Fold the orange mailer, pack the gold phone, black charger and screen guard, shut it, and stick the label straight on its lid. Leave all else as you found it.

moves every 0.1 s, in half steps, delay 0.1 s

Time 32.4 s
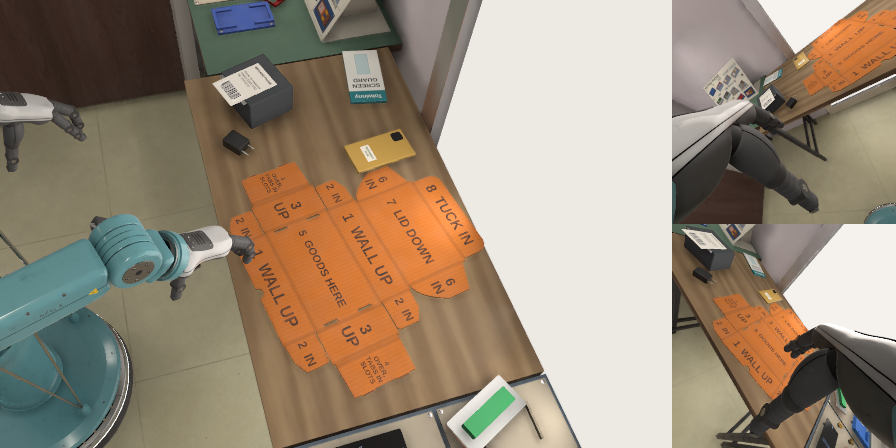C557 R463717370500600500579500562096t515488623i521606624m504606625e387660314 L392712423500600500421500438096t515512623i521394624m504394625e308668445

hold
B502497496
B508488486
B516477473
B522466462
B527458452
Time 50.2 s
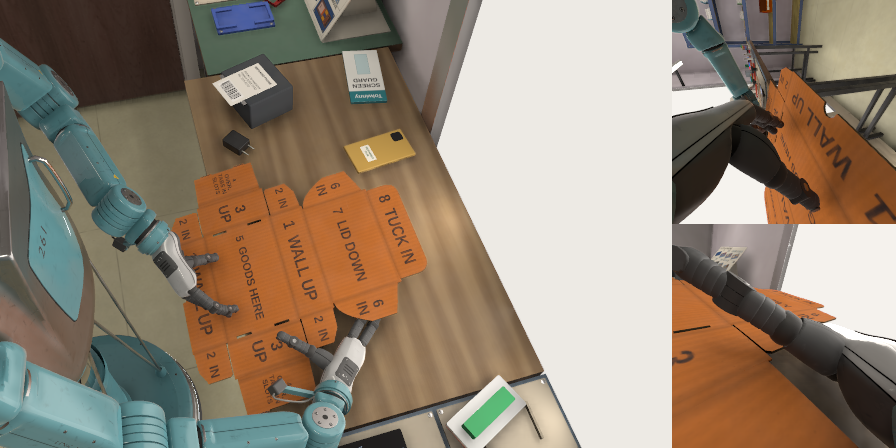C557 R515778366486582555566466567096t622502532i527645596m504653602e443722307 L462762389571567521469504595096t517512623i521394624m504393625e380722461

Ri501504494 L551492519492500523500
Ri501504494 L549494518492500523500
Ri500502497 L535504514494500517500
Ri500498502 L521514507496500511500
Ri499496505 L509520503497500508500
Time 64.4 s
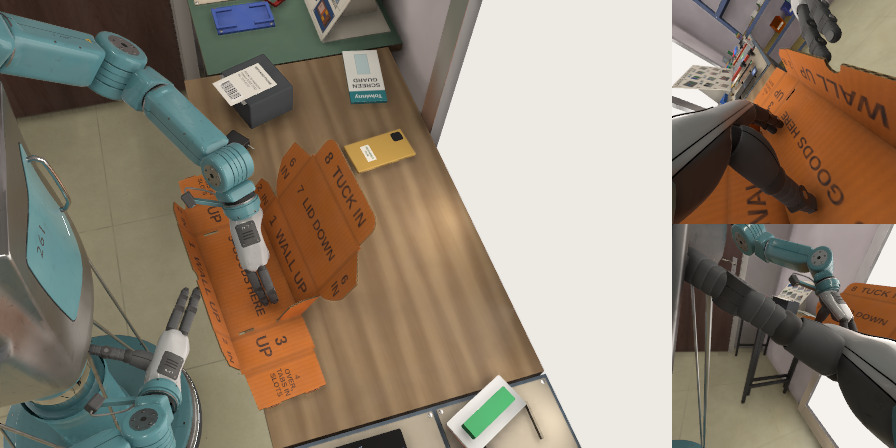C557 R439766362469582548544468584096t622502532i527644597m509654601e388721279 L478765396515599504466502594096t514512622i521394624m503392625e413706465

R538470519482508528500m488504495 L493530502501500504500
R536480518483508526500m488503496 Lt504496501
R531488514484510522500m488501497 Lt505496501m501500501
R526494511488510517500m490502496 Li501500500
R523502508490508511500m493504494 Lt506496501m502501501
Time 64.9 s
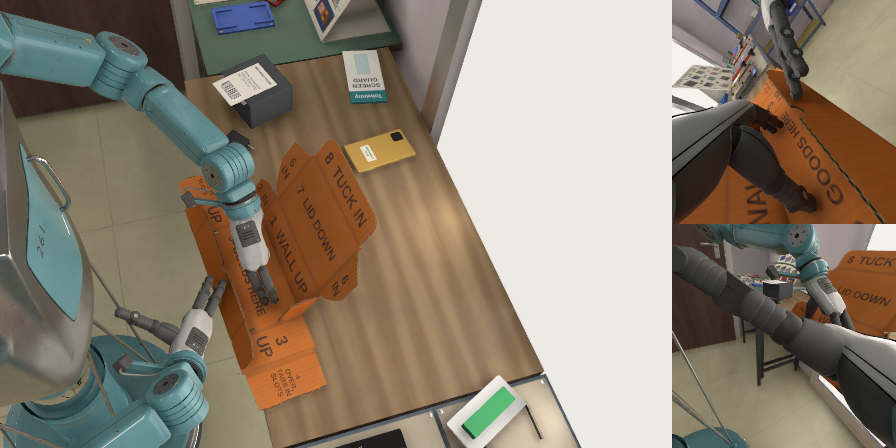C557 R445760366453580538554491584096t622502532i527644597m501654601e399725283 L478765396515599503466502594096t513512622i521394624m503392625e413706465

R522508505493506508500m497504494
R522512505496504507500m501504494 Lm502502501
R513510500499502502500m504504494 Lt507496501
R494502492504500493500m506503495
R478502484511496485500m505502497 Lm502502501
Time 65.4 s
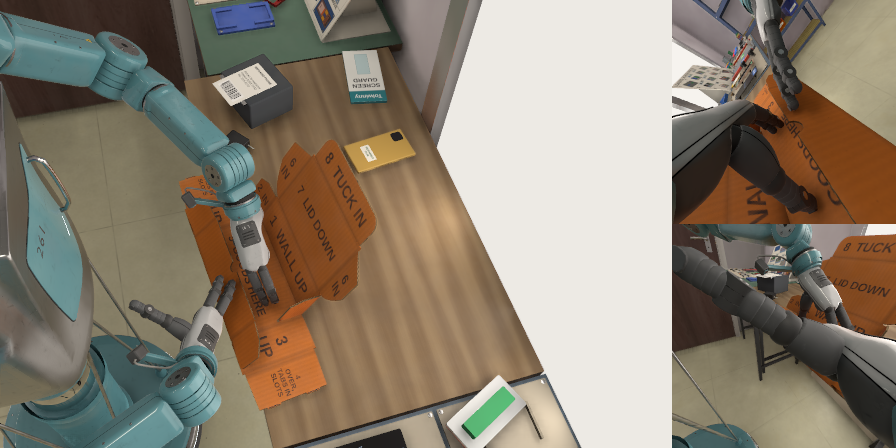C557 R448761367451579537556496583096t622502532i527644597m504655600e404726285 L479765396515599503466502594096t514512622i521394624m504392625e413706465

R469512479516492476500m503499501
R469524479520492473500m498496505e447482476 Lt507496501i499501500m502503501
R471534480520492471500m493494508e449482483
R473536479518494472500m489495506
R478528470513496473500 Lt508496501i500502501m502504502
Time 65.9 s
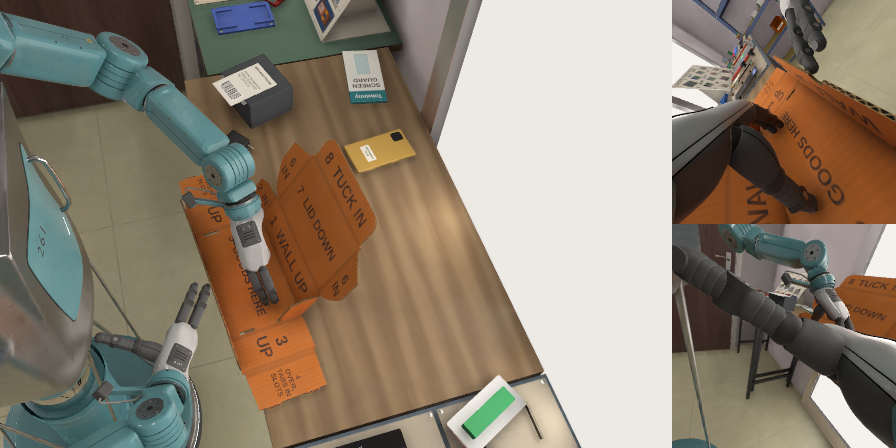C557 R440765362467582548546470583096t622502532i527644597m505652604e391722279 L479765396515599503466502594096t514512622i521395624m504392625e414706465

R487512456508500477500m499501499 Li500503501
R499492441500502481500m504503497 Li500504501
R513474435496506492500m505503497
R533462437499512510500 Lm502504501
R549454442501516523500 Li500503501
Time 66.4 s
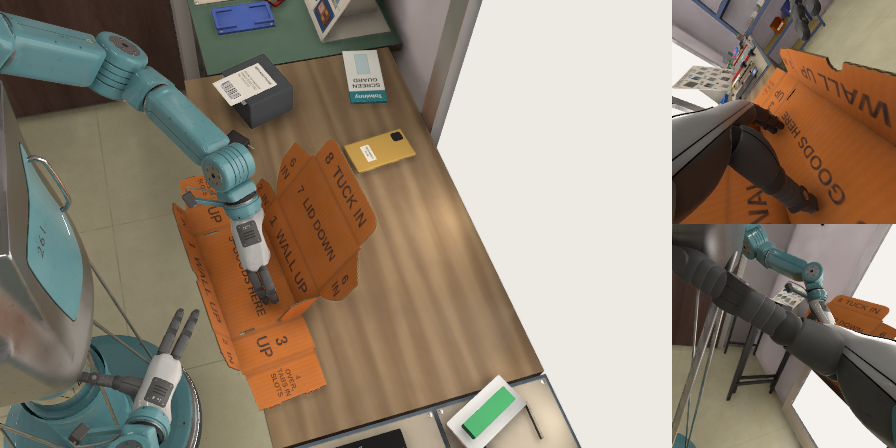C557 R440764348481584551543461581096t622502532i527644597m503653603e383714271 L479765396515599503467502594096t515513622i521397624m504393625e414706465

R554452444501518528500 Li500504501m502505501
R560456452501520528500 Li500506501
R569466464503520528500 Li500507502
R579478478504520527500 Lt508495501i500508502
R584490494504520525500 Lt508495501i500509502
